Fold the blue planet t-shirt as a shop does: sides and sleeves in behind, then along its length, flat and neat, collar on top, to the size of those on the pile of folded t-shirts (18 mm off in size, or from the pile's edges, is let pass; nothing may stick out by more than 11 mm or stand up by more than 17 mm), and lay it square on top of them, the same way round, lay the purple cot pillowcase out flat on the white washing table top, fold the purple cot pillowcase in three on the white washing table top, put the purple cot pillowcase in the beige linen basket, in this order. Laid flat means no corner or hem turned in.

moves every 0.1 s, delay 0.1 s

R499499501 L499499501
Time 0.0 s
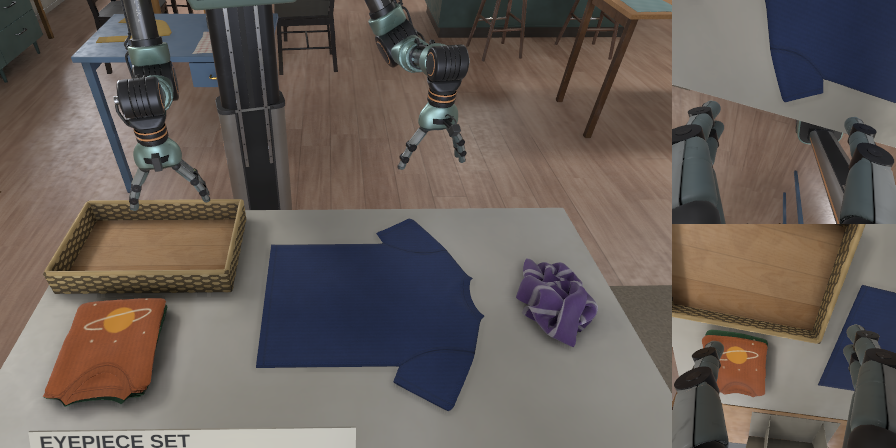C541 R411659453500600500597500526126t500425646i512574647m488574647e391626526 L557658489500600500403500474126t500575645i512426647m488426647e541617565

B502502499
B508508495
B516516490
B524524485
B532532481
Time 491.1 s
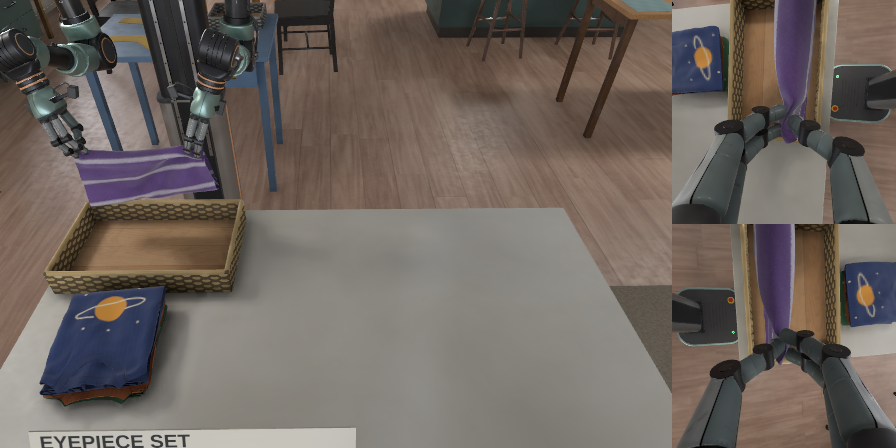C541 R351650488536592483501481402000t500492645i512504647m488508646e336626572 L418650489464592482499519598002t500513645i512495647m488493648e433626573

R500507503501500500500 L499507503501500500500
R499510503 L498510504
R498512503502500501500 L499512504502500499500
R499513503502500501500 L499513504502500499500
R500514503502500501500 L499514504502500499500
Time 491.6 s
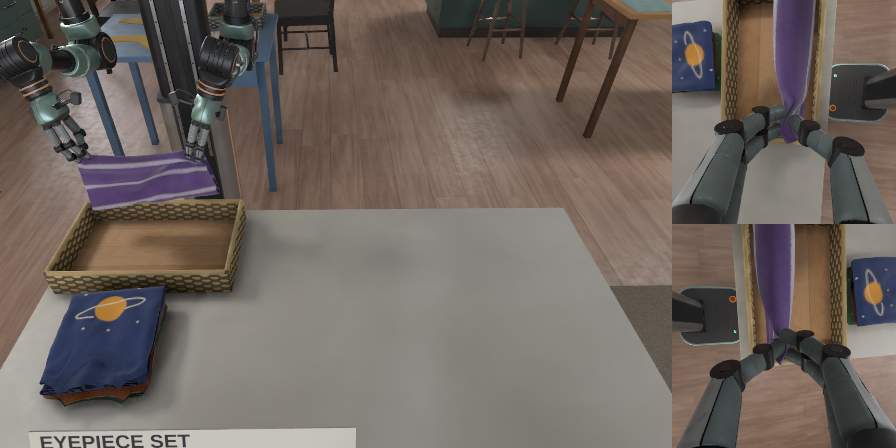C541 R351654489535592485501483401000t500492645i512504647m488508646e335626573 L417655490465592484499517599002t500513645i512495647m488493648e433626574

R500515503502500501500 L499515503502499499500
R499516503502500501500 L500516503502499499500
R499517503502500501500 L500517503502500500500
R500517502502500500500 L500517503502500500500
R501518502502500500500 L500518502502500499500
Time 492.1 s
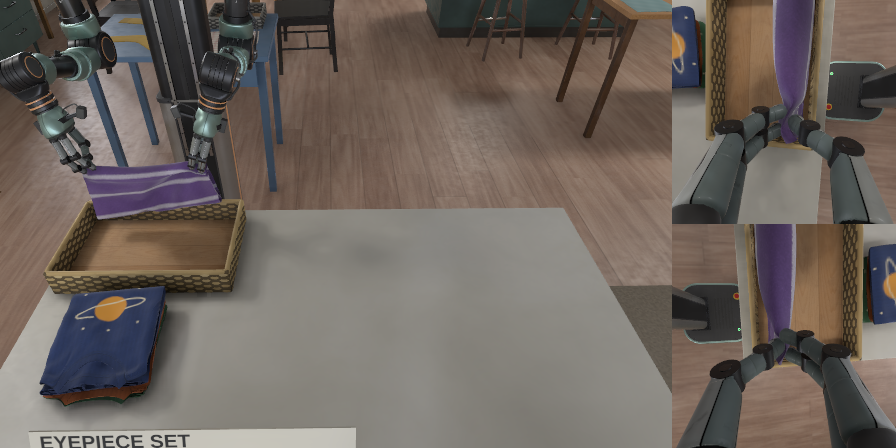C541 R351663490534593488502487401000t500492645i512504647m488508646e335626574 L417663491466593487499513599002t500513645i512495647m488493648e432626576

R500519501502500501500 L500519502502500499500
R500518501502500501500 L499518501502500500500
R500516500502500500500 L500516501502500500500
R500514498502500500500 L500514498502500500500
R500513495 L500513495
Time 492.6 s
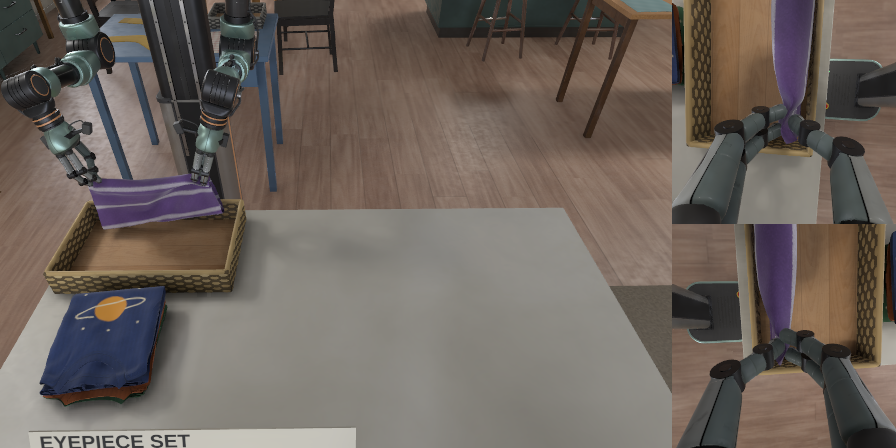C541 R351673490534594492502491400000t500492645i512504647m488508646e334626574 L417673491466594491499509600002t500513645i512495647m488493648e433626576

R500512492501501501500 L500512491501500499500
R500511490 L501511489
R500510491 L500510491
R500510494 L500509494501500500500
R500509499500500501500 L500509499
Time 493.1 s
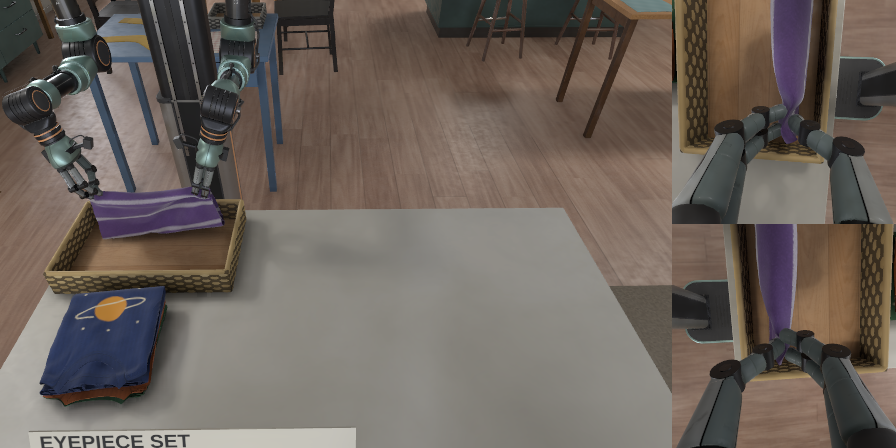C541 R351679485533594494501493400000t500492645i512504647m488508646e333627569 L417679487467594493499507600002t500513645i512495647m488493648e434627571

R500508503 L500508503
R500508506 L500508506499500499500
R500507507 L500507507
R500506507 L500507508
R500506508 L500506508
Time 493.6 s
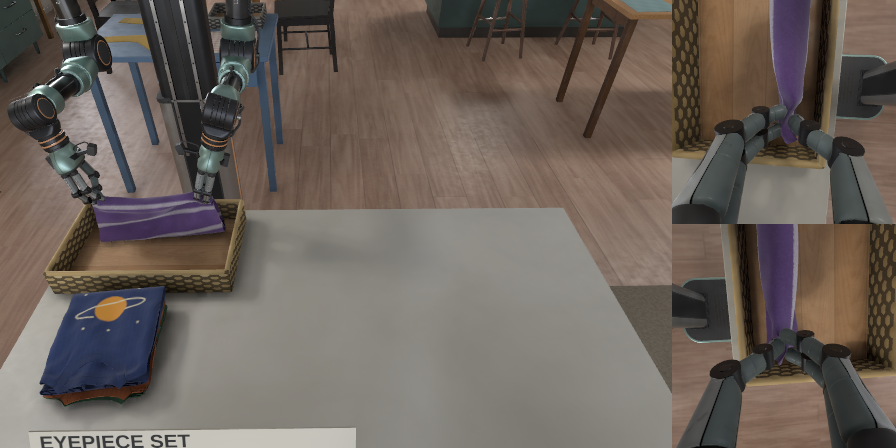C541 R351683487532595494501493400000t500492645i512504647m488508646e333627570 L417683488468594493499507600002t500513645i512495647m488493648e434627571

R500506509 L500505508
R500504508 L500504508
R500501505 L500502506
R500500503
hold
